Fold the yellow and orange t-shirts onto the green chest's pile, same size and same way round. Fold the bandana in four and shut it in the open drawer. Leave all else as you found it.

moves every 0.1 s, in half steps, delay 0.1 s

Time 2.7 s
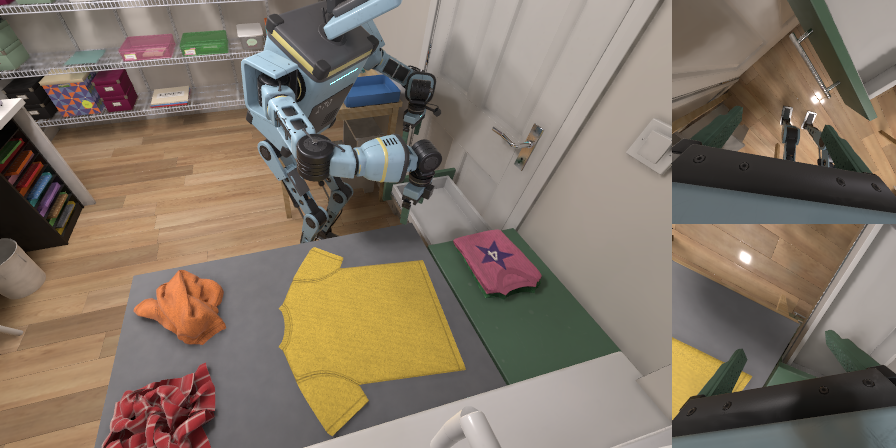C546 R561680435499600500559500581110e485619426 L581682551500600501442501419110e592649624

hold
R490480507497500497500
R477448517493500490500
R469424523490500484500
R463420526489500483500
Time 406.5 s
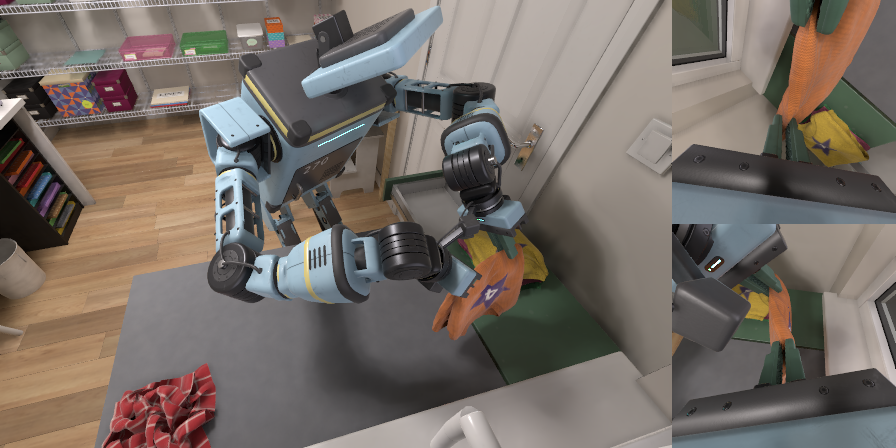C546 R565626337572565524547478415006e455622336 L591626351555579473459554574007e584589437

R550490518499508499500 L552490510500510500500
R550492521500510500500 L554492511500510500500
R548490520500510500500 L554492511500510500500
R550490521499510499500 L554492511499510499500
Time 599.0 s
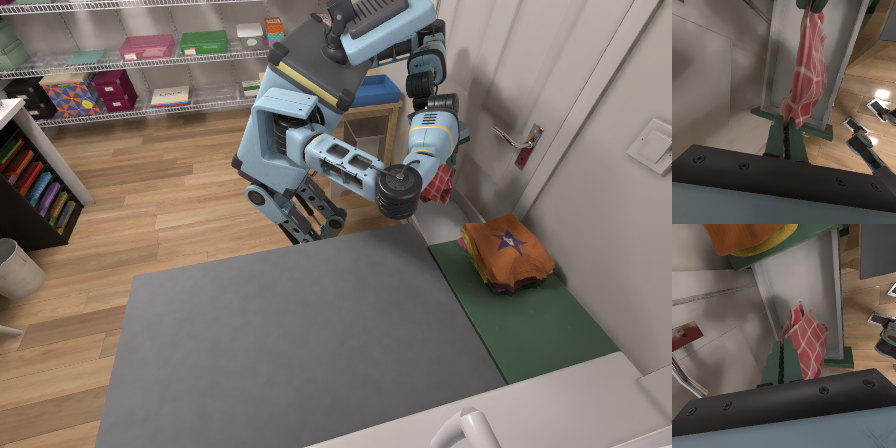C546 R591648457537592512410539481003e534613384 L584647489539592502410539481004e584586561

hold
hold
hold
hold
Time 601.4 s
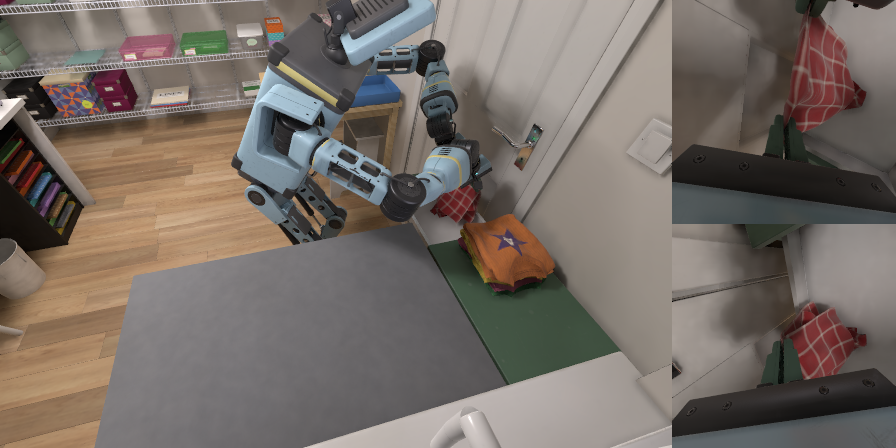C546 R626680464552583517419555479003e541631400 L618679496555583507419556480004e587604563

hold
R500500500 L500500500
hold
hold
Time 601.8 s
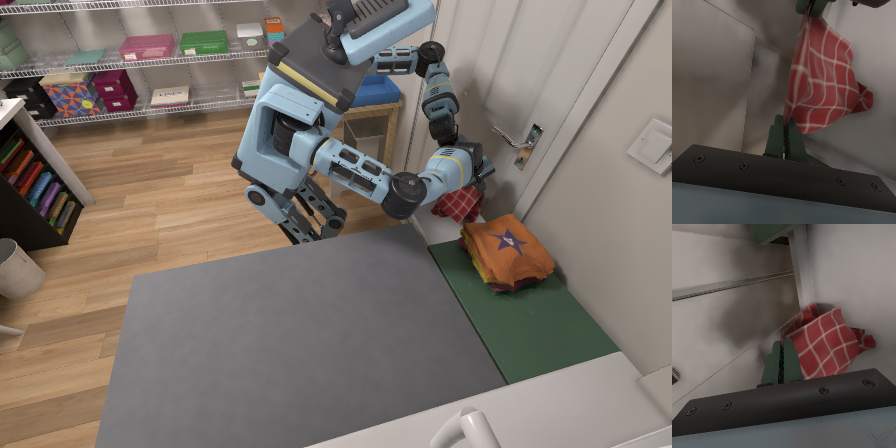C546 R629681464553583518420556480003e542632403 L621680496557582507420557480004e587605564

hold
hold
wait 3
R489516497500500503500 L489518497499498504500e500504492
R477534494499500507500 L475534494500498508500
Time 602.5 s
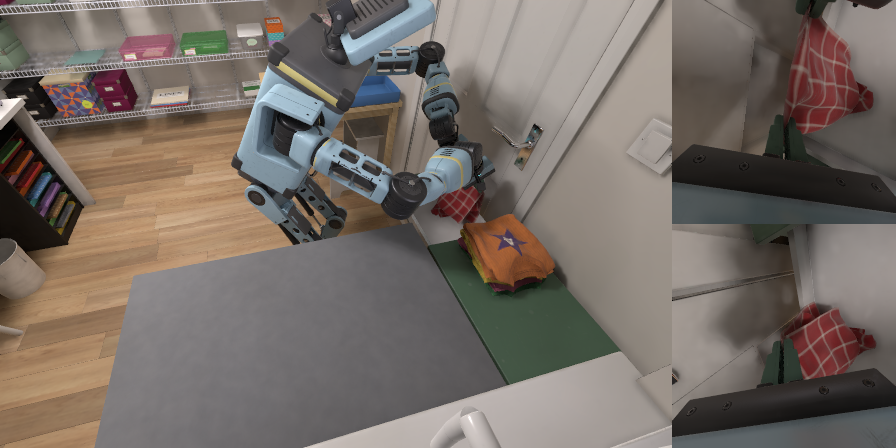C546 R629681464553583518420556480003e542632403 L621680496556582507420556480004e587605564

R469542492497500508500 L465540490499500510500
R463538492497500511500 L462538490497500511500
R459536490496500513500 L460534492496500513500
R459534490496500513500e491504486 L459534490496500513500
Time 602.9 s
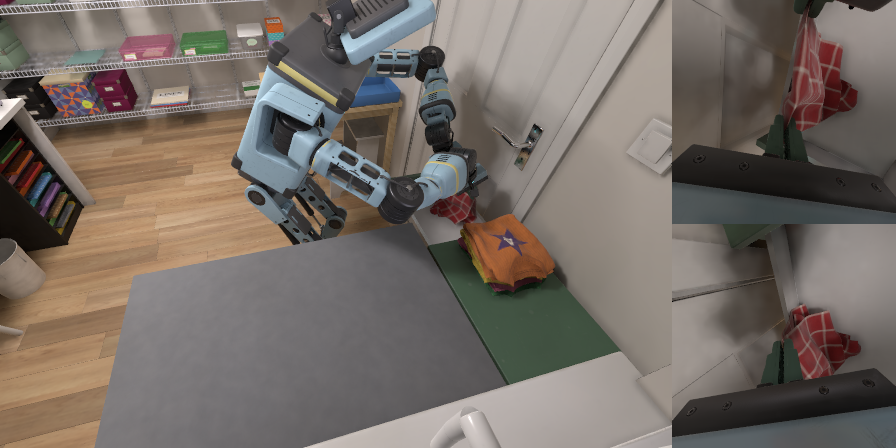C546 R622689463548586516416551479003e540635401 L614688495550586506416550479004e587609562

R459536490497500514500e493504487 L459536490497498514500
R462536487497500514500 L460536489497498514500
R462536490497500514500 L462536490496500516500
R463536492497500514500 L462536490496500516500e499518496
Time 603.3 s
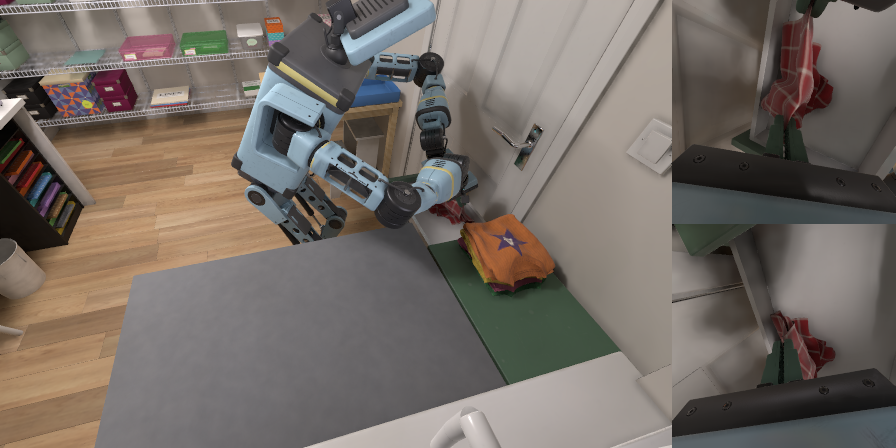C546 R613697460538591514411540478003e538637398 L605696492540591504411540477004e587616560

R462538490496500516500 L462536490496500516500
R462538490496500516500 L462536490497500514500
R462538490496500516500 L460538492496500516500
R460540492496500518500 L460538492494500517500
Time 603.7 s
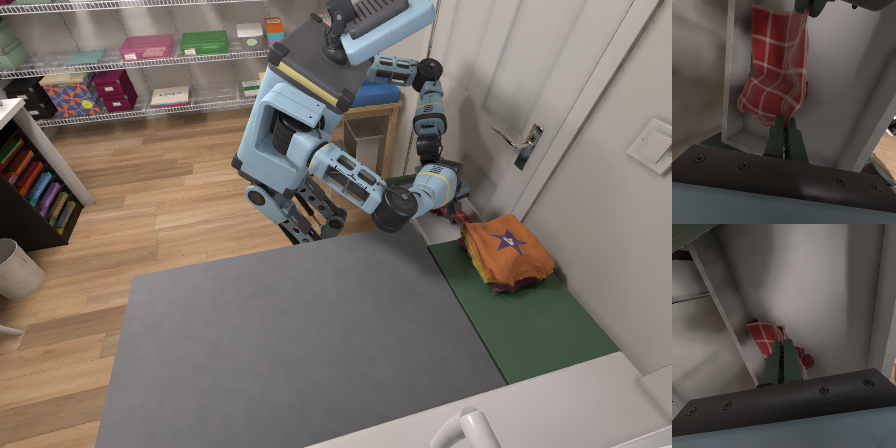C546 R604705458528595511407530477003e536640397 L596704490530595501407529477004e586621559

R463540492494500520500 L462538490494500520500
R463538492494500520500 L462538490494500520500
R462538490494500520500 L462536490494500520500
R463536492494500520500 L463536492494500520500
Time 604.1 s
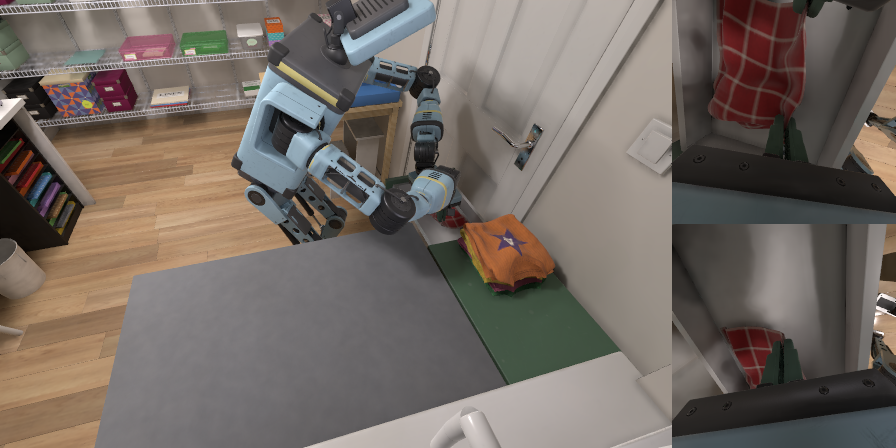C546 R597712457516598508404517476003e536642398 L589711488518598498404517476004e585626559

R466534492494500520500 L466534492494500520500e494522497
R467532493496500518500 L469532492494500520500
R480520494499500513500 L480518494
R493508499 L492506497499500504500
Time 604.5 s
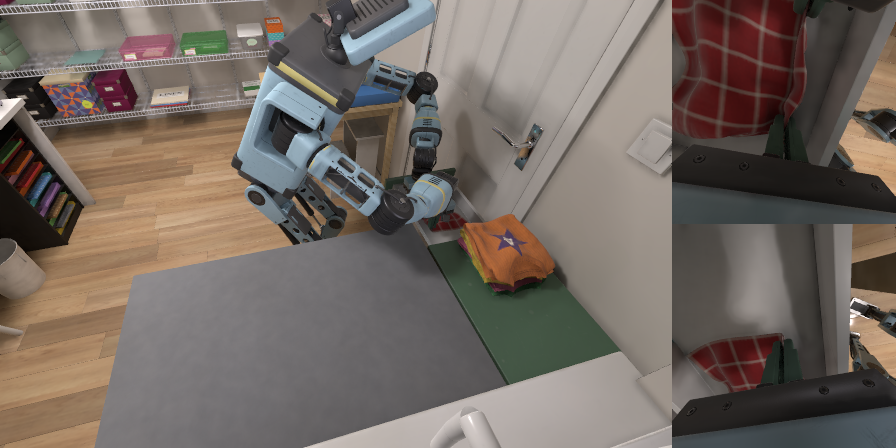C546 R590720455502600504403503476003e535645400 L582719486504600494403502475004e584631559

L499502501
hold
hold
hold
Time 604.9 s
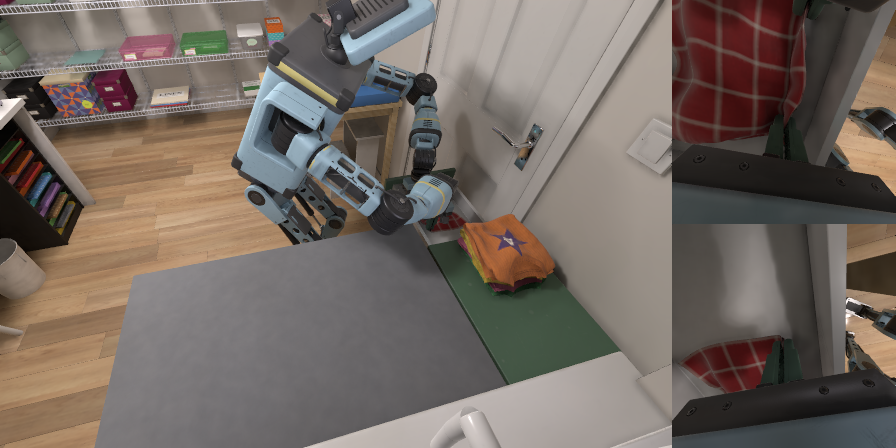C546 R589721454499600504403500476003e535645400 L581719486502600493403500475004e584632559

hold
R501502499
hold
hold
R500500500
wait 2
R510468501500500494500 L510472504501500496500
R520434506501500490500 L521440507503500492500
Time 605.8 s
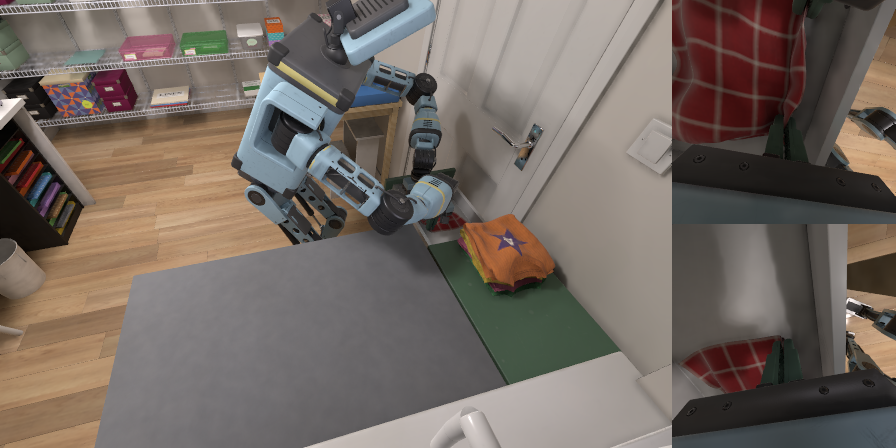C546 R589721454499600504403500476003e535645400 L581719486502600493403500475004e584632559

R524418507503500489500e511458483 L527422507504500487500
R524420507503500489500 L527424507506500489500
R525420506501500487500 L530424507504500487500e509444506
R527422507503500486500 L530422507504500487500
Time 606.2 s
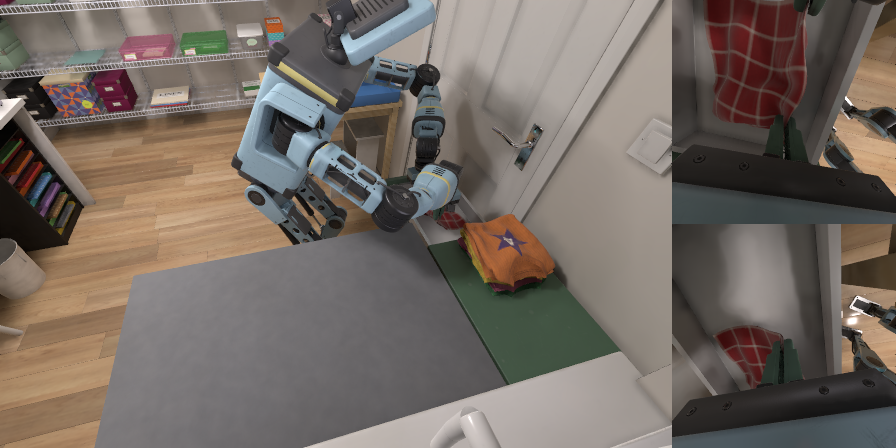C546 R594705456507600506403509476003e537638397 L586705488510599496403508476004e586623562

R530422507504500484500 L528422506503500486500
R528422506504500487500 L528424506503500486500
R528420506503500486500 L528422506504500484500
R524422504503500486500 L527420504506500486500e500444497
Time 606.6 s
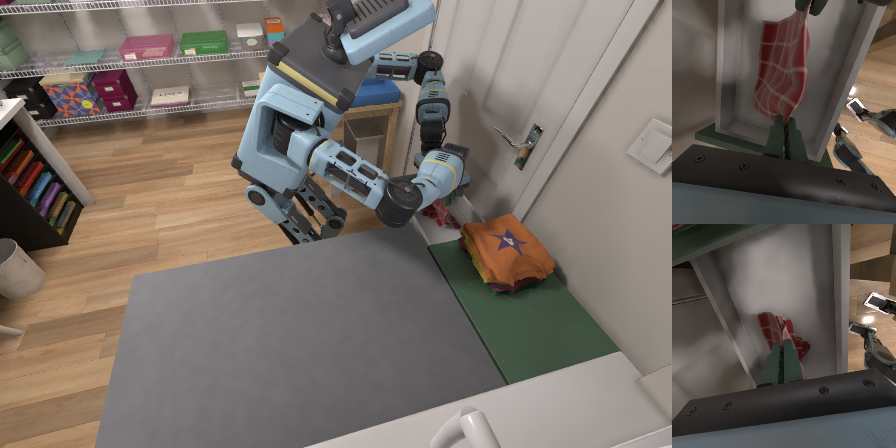C546 R600688457518598508405519476003e538631395 L592688489520598498405519476004e587612563

R520420503504500484500 L523420503506500486500
R518418501504500487500 L517418500504500487500
R514418503503500489500 L513418501503500489500
R511418503501500490500e503456492 L513418501501500490500
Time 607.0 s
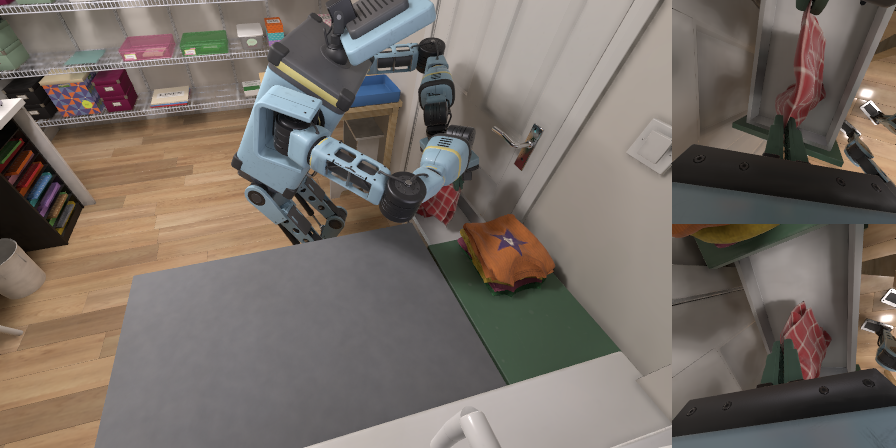C546 R604671458528595511407530477003e539624393 L597671489530595501407529477004e587601563

R510418501503500492500e501470496 L511420500501498490500e492450500
R508418500503500492500e501460496 L511418500503498492500e490448499
R506420500503500492500 L508418500503500492500e489452497
R506418500501500490500 L507420501503500492500e489458497
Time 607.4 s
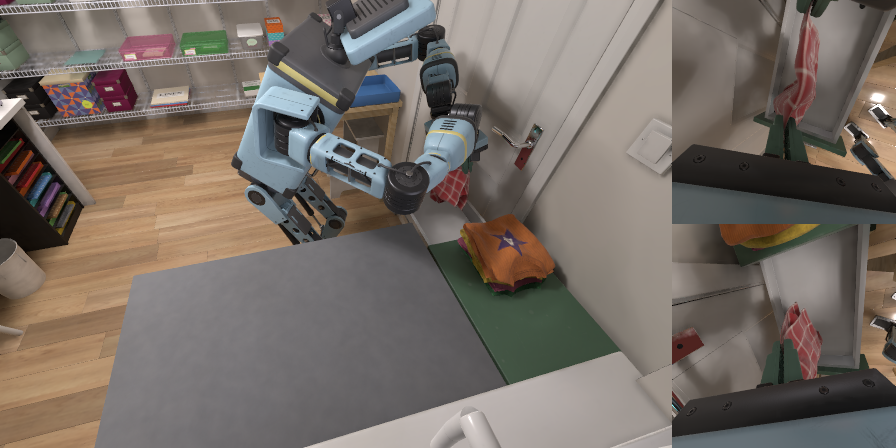C546 R607651458535593512410537478003e540613392 L599651490537593503410537477004e584588564

R504416501501500490500 L506418500501500490500e487458496
R504422501503500492500 L504422499501500490500e486456497
R503454500 L503452500
R501484499
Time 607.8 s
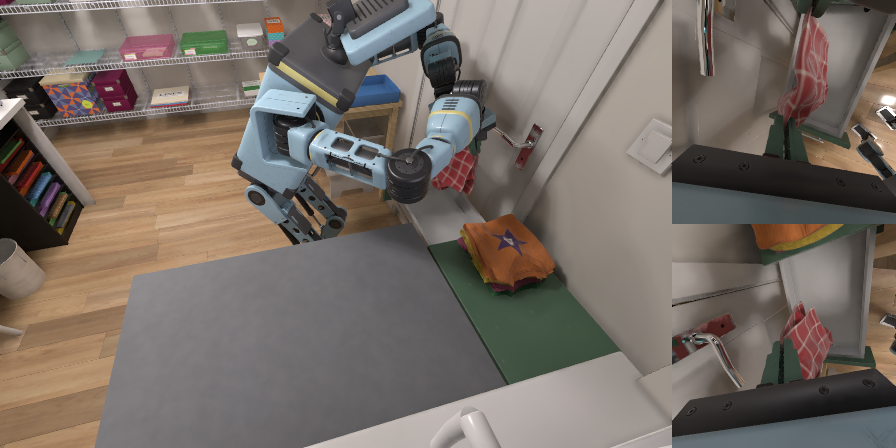C546 R608636458541590514412543478003e540607392 L600636490543590504412542478004e582581564

hold
R501500501
L499500499501500499500
hold
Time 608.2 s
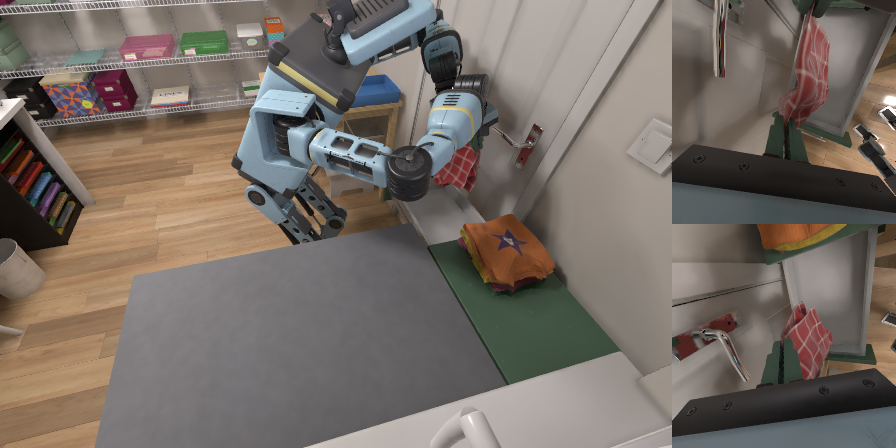C546 R608634458541590514413543478003e540606392 L601633490543590504412543478004e582580564

L500500500
hold
R499500501
hold
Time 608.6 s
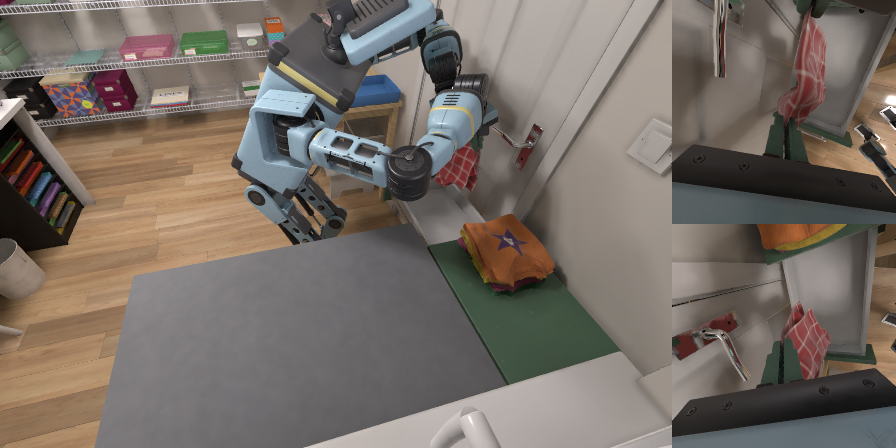C546 R608634458541590514413543478003e540606392 L600633490544590505413543478004e582579564

hold
hold
hold
hold
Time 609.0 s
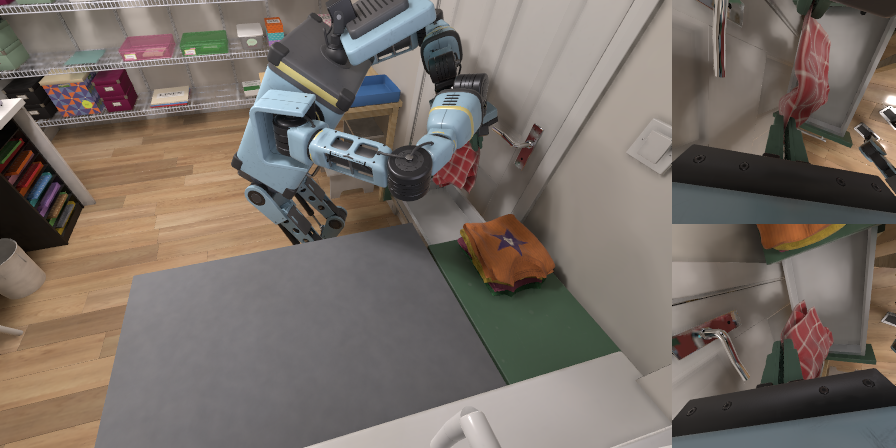C546 R608634458541590514413543478003e540606392 L600633490544590505413543478004e582579564

hold
hold
hold
hold
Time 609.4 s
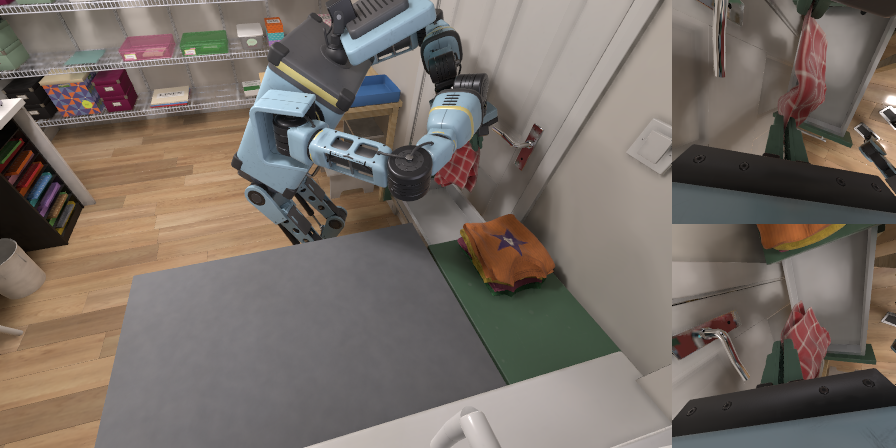C546 R608634458541590514413543478003e540606392 L600633490544590505413543478004e582580564

hold
hold
B500499498
B498496493
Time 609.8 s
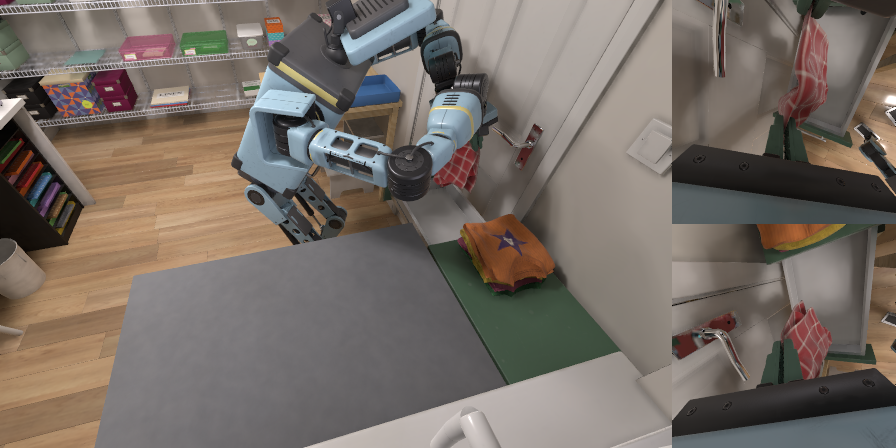C546 R608634458541590514413543478003e540606392 L600633490544590505413543478004e582579564

B495491483
B493485473
B490479464
B488474456
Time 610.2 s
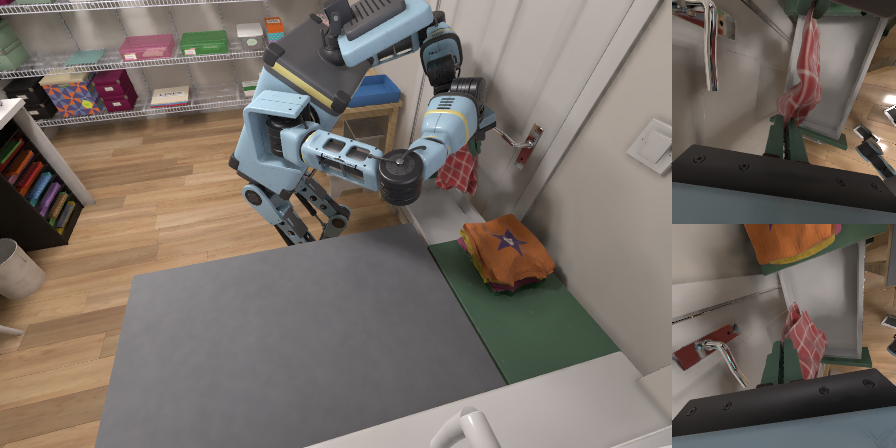C546 R602634447542590511411543484003e527606382 L596633478544590502411543483004e582580550

B486471448
B484469443
B482466439
B482465437
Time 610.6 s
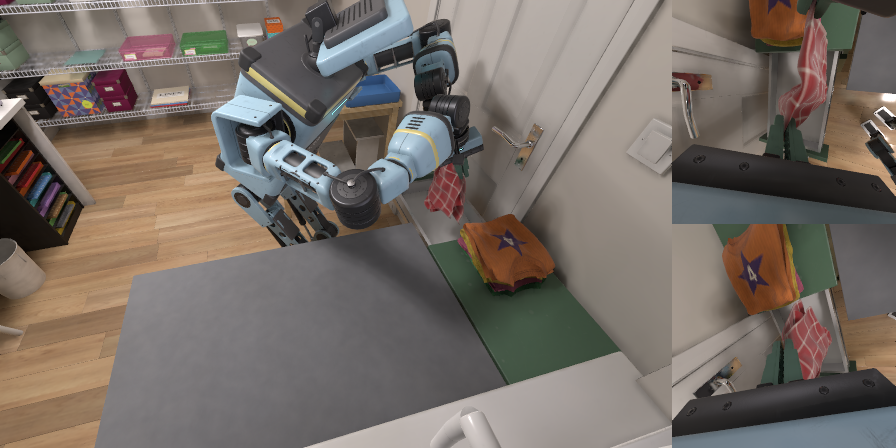C546 R585634420543590506410543496003e505606368 L583633452543590496410543496004e579579528

B482465436
B482466436
B483467439
B484469444
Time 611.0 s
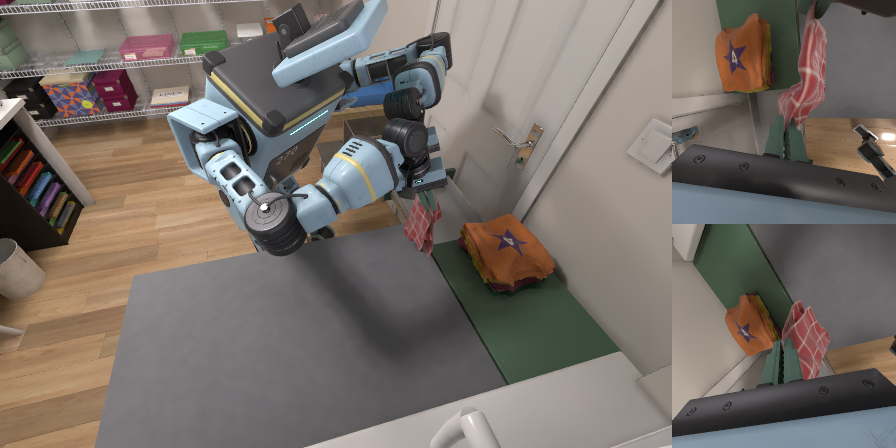C546 R554634388544590498411543513003e466606352 L559633419542590488411543513004e570579495

B486472449
B488475456
B491480464
B493485474
